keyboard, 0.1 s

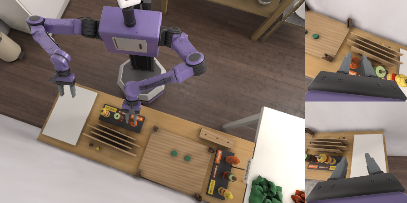R -476 1054 289, -8 74 -67, -99 0 12, 54. L -124 1100 146, -9 73 -68, -99 0 13, 32. Base. Camera 1303, 0 97 23, 100 0 0

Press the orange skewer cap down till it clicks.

L> r5 i1
